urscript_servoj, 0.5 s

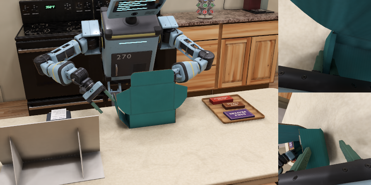R joints 89 62 -65 109 86 -47 48, 562 -218 851, 41 59 -70, 1 -77 -64, 78. L joints 100 31 -85 98 48 -79 70, 588 126 763, 42 1 -91, 1 -100 0, 10. Torso joints 350. Base. Camera 2013 -328 1559, -90 17 -40, 20 98 -3
servoj([1.5567, 1.0760, -1.1333, 1.9006, 1.5028, -0.8117, 0.8417]) # right
rq_move(74) # right
servoj([1.7477, 0.5354, -1.4756, 1.7136, 0.8425, -1.3705, 1.2285]) # left
rq_move(233) # left
set_torso([0.350])
set_base([0.000, 0.000, 0.0000])

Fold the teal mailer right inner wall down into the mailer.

servoj([1.5684, 0.9222, -1.1753, 1.8964, 1.3461, -0.7501, 1.0466]) # right
servoj([1.7336, 0.5324, -1.4868, 1.7097, 0.8152, -1.3486, 1.2350]) # left
rq_move(235) # left
set_base([0.000, 0.000, -0.0003])
